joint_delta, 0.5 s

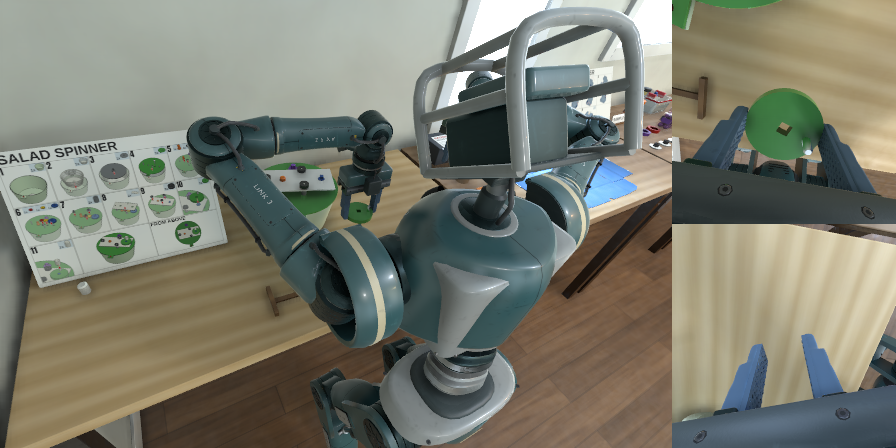R joints 122 68 -99 119 -70 103 120, 359 -293 203, 0 -1 -100, -93 -38 0, 34. L joints 112 24 -89 121 -68 89 -85, 301 38 170, 0 1 -100, -4 -100 -1, 66. Torso joints 377. Base. Camera -211 410 695, 63 -38 -68, -45 -89 9

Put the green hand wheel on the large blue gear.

R499500499501499499500500 L549501448366530509756491 T501 B500500500
